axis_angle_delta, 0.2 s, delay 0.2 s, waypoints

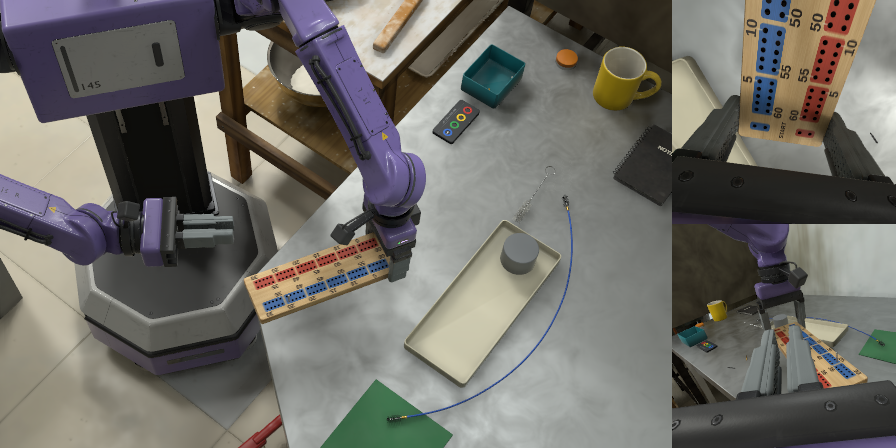R 493 111 203, 20 98 0, 98 -20 1, 12. L 528 357 100, 0 0 -100, -99 -15 0, 80. Camera 1282 78 1485, -51 13 -85, 24 97 1

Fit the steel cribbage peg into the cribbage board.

right position: -0.1 0.0 0.1; rotation: 0.71 0.69 -0.17 0.4
left position: -3.6 1.4 -1.0; rotation: 0.00 0.01 1.00 20.0; gripper: 6.9
